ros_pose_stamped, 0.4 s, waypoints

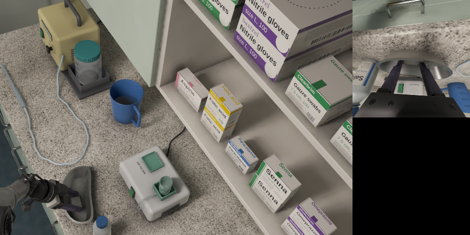R 228 122 29, 56 -12 -82, 20 98 0, 49. Camera 49 -465 1365, 40 44 -81, 84 -53 13
pose: {position: {x: 0.2275, y: 0.1217, z: 0.0287}, orientation: {x: 0.098, y: 0.950, z: -0.031, w: 0.296}}
gripper: {position: 0.0486}

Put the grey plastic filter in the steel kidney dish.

pose: {position: {x: 0.2275, y: 0.1210, z: 0.0258}, orientation: {x: 0.098, y: 0.950, z: -0.030, w: 0.294}}
gripper: {position: 0.0636}
